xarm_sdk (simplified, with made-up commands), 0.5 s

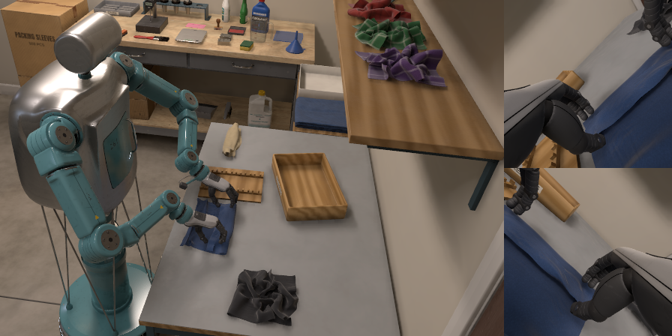R 466 -94 831, 26 2 -97, 96 7 26, 38, tips 15 20 125, 21 73 126, 4 73 125. L 472 96 830, 26 -2 -97, -96 6 -26, 38, tips 15 -20 124, 21 -74 125, 4 -73 125. Base. Camera 673 -1177 1960, -7 80 -59, 99 13 6
right.set_servo_cartesian([465.6, -93.6, 830.7, 165.1, 0.1, 94.1])
right.set_gripper_position(337)
right.move_thumb(15.1, 20.1, 124.6)
right.move_index(21.1, 73.0, 125.6)
right.move_middle(4.5, 73.2, 125.3)
left.set_servo_cartesian([472.5, 95.5, 830.0, -165.0, -0.1, -93.7])
left.set_gripper_position(339)
left.move_thumb(15.4, -19.9, 124.3)
left.move_index(21.3, -73.5, 125.2)
left.move_middle(4.0, -72.8, 125.4)
base.move(0.0, 0.0, 0.0)

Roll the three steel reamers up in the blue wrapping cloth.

right.set_servo_cartesian([455.0, -93.6, 842.5, 168.7, 0.3, 94.1])
right.set_gripper_position(338)
right.move_thumb(15.0, 19.3, 124.9)
right.move_index(20.9, 73.4, 125.9)
right.move_middle(4.6, 73.6, 125.2)
left.set_servo_cartesian([460.5, 95.9, 842.9, -168.6, 0.1, -93.6])
left.set_gripper_position(341)
left.move_thumb(15.6, -19.9, 124.7)
left.move_index(21.2, -73.2, 125.3)
left.move_middle(4.1, -72.3, 125.6)
base.move(0.0, 0.2, 0.0)
